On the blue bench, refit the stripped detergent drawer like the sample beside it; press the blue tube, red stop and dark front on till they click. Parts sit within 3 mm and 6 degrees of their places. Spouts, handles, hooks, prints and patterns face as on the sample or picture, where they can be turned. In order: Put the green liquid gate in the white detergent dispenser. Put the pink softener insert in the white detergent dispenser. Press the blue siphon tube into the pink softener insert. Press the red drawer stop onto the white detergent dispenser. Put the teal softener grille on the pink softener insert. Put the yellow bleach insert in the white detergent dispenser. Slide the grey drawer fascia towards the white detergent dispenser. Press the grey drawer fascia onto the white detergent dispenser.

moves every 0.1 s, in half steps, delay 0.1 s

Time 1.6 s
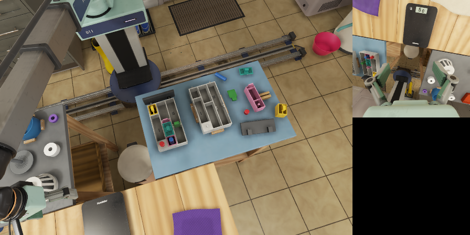C570 R414644247514599495412510454096e405595273

hold
B500501500
B500505499
B500510498
B500516496
B500521495
B500526494
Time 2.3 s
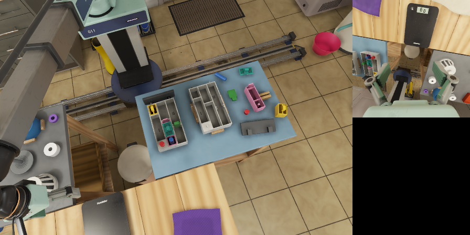C570 R417644247514599495411511455096e407595274

B500531494
B499535493
B499540491
B499544490
B498548489
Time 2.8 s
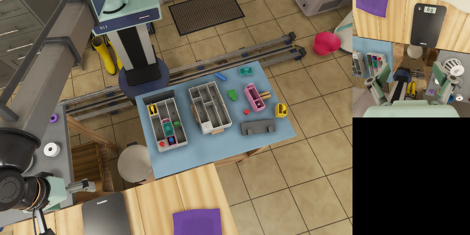C570 R427644252514599495410511457096e419595279

B498552489
B497556488
B496560487
B496563486
B495565486
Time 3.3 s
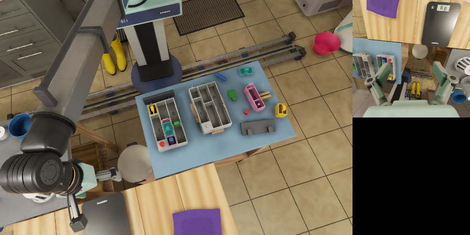C570 R445644260514599494409511461096e437595287

B494567486
B493570485
B492572484
B491573484
B490573484
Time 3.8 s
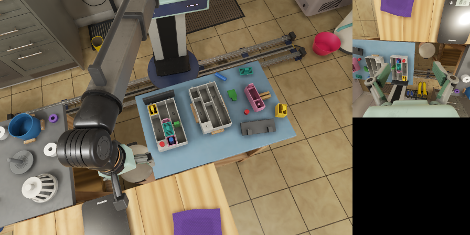C570 R467644270514599493406511466096e461595298

B489574484
B489575484
B488574484
B486573484
B485573484
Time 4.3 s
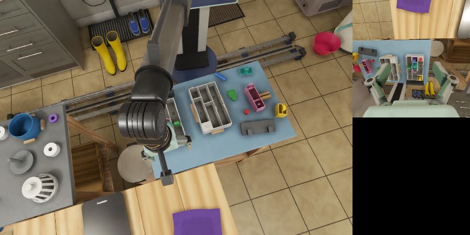C570 R492644282513599493405511472096e488595310

B485572484
B485570485
B484567485
B484565485
B484563486
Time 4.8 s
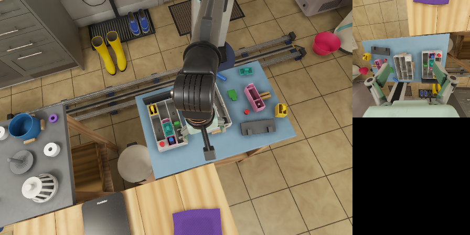C570 R516644295513599492403511477096e514595323

B484560487
B484556487
B485552488
B486549489
B486545490
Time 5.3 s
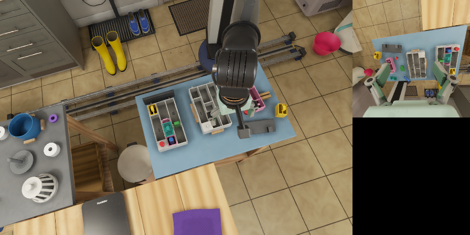C570 R536644306512599491402510482096e535595334

B486541491
B488536492
B490532492
B491528493
B491523495
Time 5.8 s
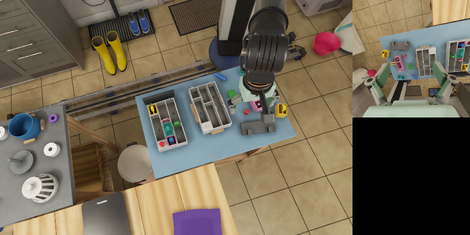C570 R550644314512599491402510486096e550595342

B493518496
B496513497
B497508498
hold
hold
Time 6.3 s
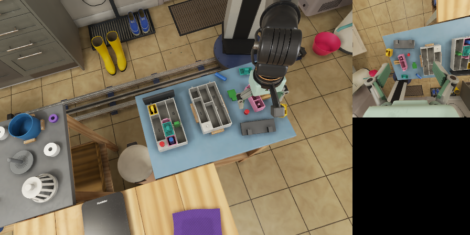C570 R556644317512599491401510487096e556595346

hold
hold
hold
R499510507503500501460
R499524519506498503460
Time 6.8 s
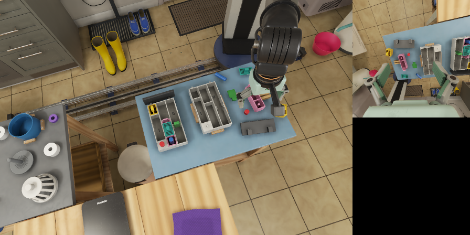C570 R556644317512599491401510487096e556595346

R501548538512496505460
R501572555516494507460
R502592570518494508479
R502606577521494509500
R501612580522494511500
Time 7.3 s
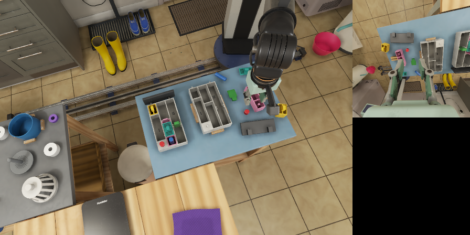C570 R556654325508600498401508485036e558603349

R500616578524494510500
R501618575522494511500
R501622571522494511500
R501624564521492509500
R500626557521492509500
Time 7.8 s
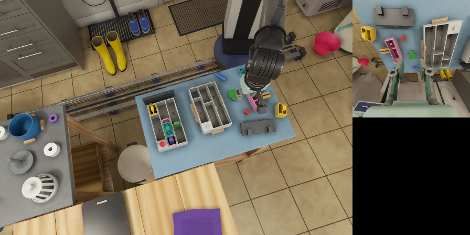C570 R556677340501599513402504482036e562624356

R498624549521494509500
R498618542518494508500
R499596531516496507500
R499570519
R500540509506498503500
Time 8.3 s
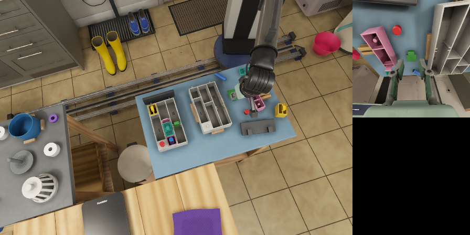C570 R555700349495596526402501478036e565646359

hold
hold
hold
hold
R499514503
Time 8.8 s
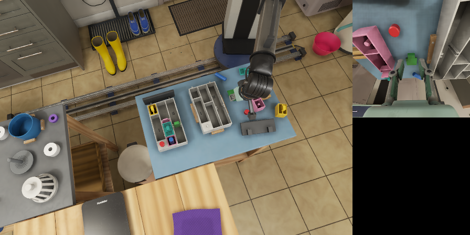C570 R555705351493596529403500477036e566651358

R499526503
R498540505
R498542505
R498536505
R499524503
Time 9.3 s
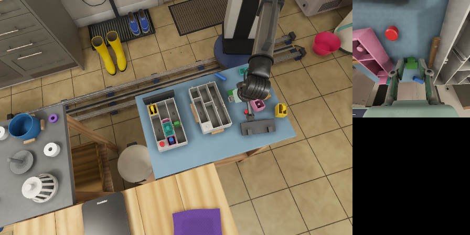C570 R555711351493596529403500477036e566655359

R499512503
hold
hold
R500500500500500500464
hold
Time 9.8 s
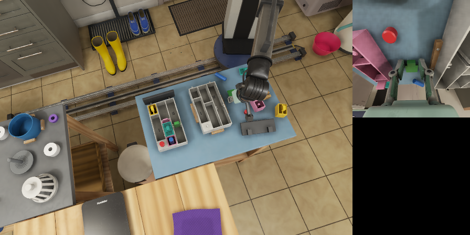C570 R555713352493596529403500477036e566658359

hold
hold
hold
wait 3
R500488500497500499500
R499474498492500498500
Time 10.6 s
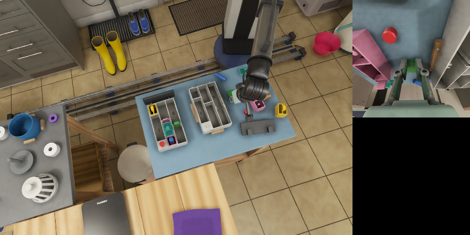C570 R555713352493596529403500477020e566658359

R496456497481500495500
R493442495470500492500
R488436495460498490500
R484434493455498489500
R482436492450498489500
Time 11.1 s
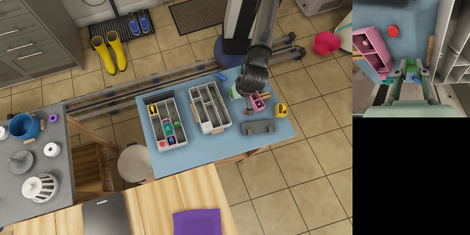C570 R554705351497599516403501477021e563649366

R476442490449498487500
R474448490447498488500
R471454489447500488500
R471460489447500488500
R468468488449500487500
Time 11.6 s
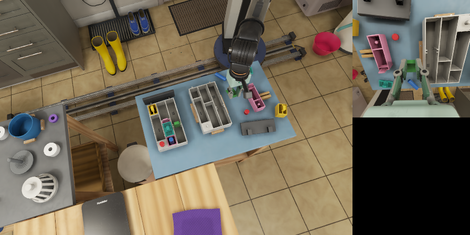C570 R550694349506598482403501476020e556640383

R466476489449498487500
R466480489447498488500
R467486491447498488500
R469490490447500488500
R469496490447500488500
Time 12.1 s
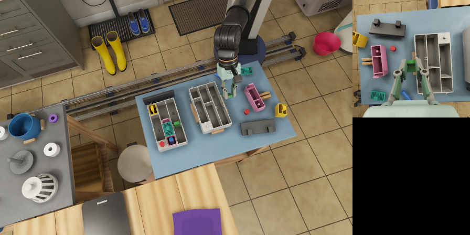C570 R544689347514587453403501474020e547642398

R472500491449498487500
R473506492449498487500
R475508493449498487500
R478512494449500487500
R484514495452500488500
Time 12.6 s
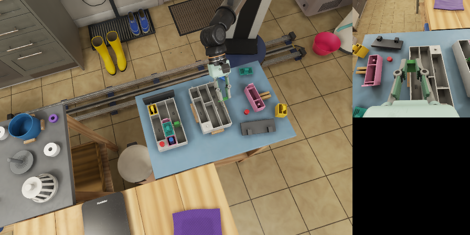C570 R538689345522561424404501473020e539653409

R486512496460500490500
R492510498471500493500
hold
hold
hold
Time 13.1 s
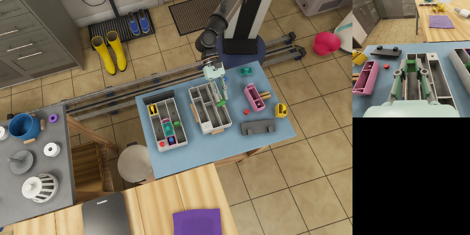C570 R536691344526539412404500472020e535666415

hold
hold
R500504500
R501508502
R501514502
R500520500
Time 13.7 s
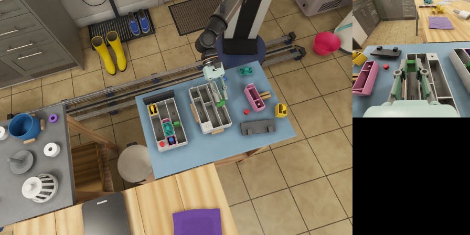C570 R536692344526538411404500472020e535667415

R500528500
R500538500
R500544500
R500546500
R500538500
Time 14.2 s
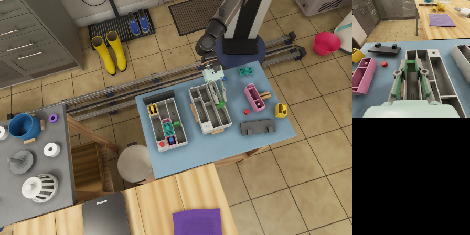C570 R536698344526538411404500472020e535672415

R500528500503500501500
hold
hold
R500502500500500500500
hold
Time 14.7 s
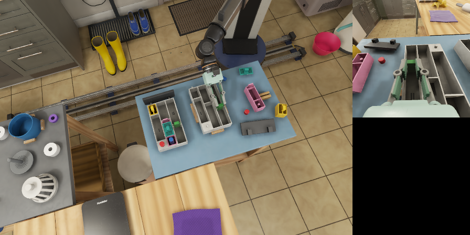C570 R536703344526539411404500472020e535676415

hold
hold
R500500500500500500510
R500500500500500500509
hold
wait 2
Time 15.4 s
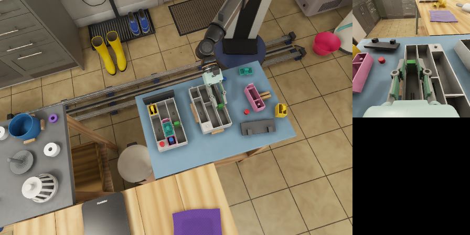C570 R536703344526539411404500472029e535676415

hold
hold
R498488508
R498476517
R510460534505500502500
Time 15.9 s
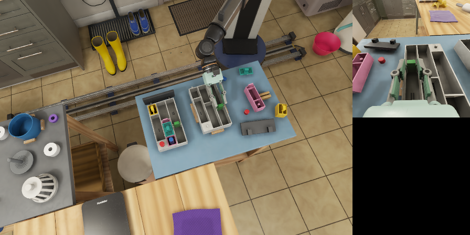C570 R536703344526539411404500472029e535676415

R529452548509498504500
R559452561514496504500
R588462570516496505507
R608476577519496505500
R619488578519496505500
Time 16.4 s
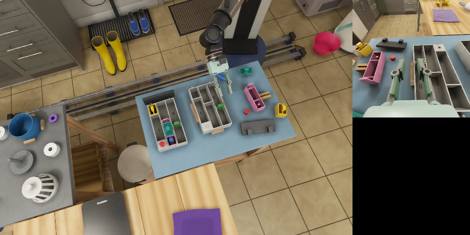C570 R541695352526544414404500471029e542666423

R621500572519496505500
R614510564519496505500
R591516548516496505500
R566518532514496504500
R537514516
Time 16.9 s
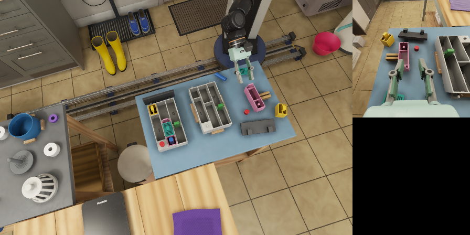C570 R565694367526556421405500469036e562660434

R518508508505498502500
hold
hold
hold
hold
R503512494
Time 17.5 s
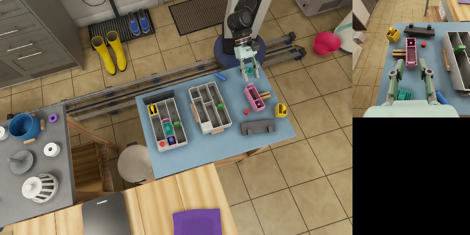C570 R570696370526560424405500468036e566660435

R504524486
R505534481
R507538480
R506532485
R504522491
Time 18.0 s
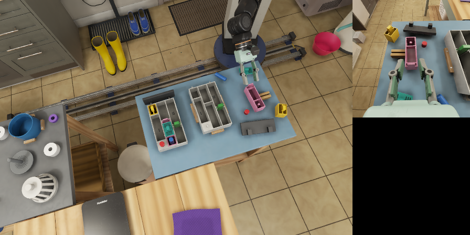C570 R570700367526560424405500468036e566663433

R502510495
hold
hold
R500502500500500500464
hold
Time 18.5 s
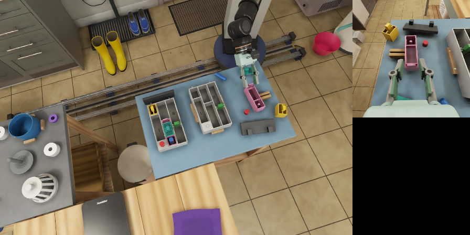C570 R571703366526560424405500468036e567665431

hold
R500500500
hold
hold
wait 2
R500486500
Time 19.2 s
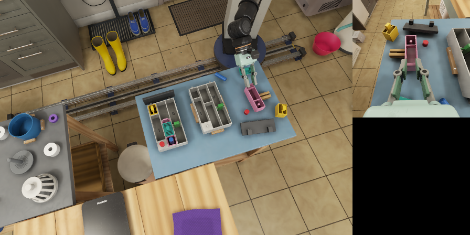C570 R571703366526560424405500468020e567665431

R500472500
R497452499
R494436497
R483414494
R470394487500502500500
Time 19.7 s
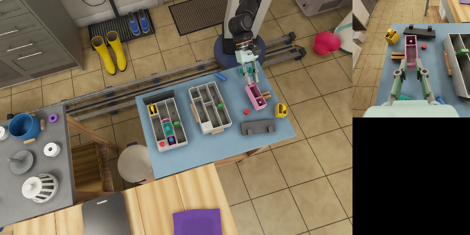C570 R570696366526560424405500467020e566660431

R449382478
R429382471
R405398462500502500500
R388418455499504498500
R375452449
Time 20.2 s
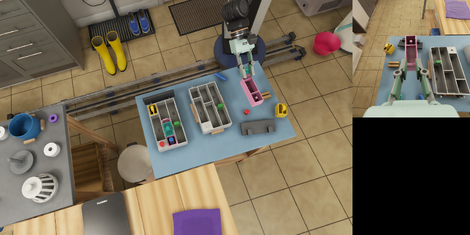C570 R558674361525560424405500469020e558643427

R368484445
R370522444498504501500
R378556450
R399586458
R421602469500504500500
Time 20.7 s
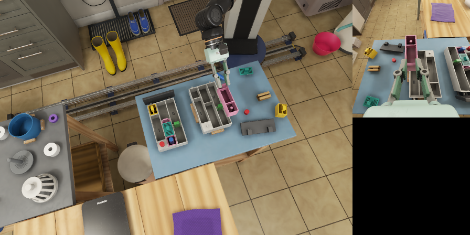C570 R534675350524560423404500470020e536641415

R447594479
R468574488
R484544495
hold
R497508499
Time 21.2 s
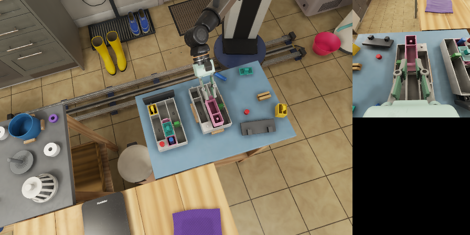C570 R525690346523559423404500472020e527655410

hold
hold
hold
R500504500
R500508500
R500514500
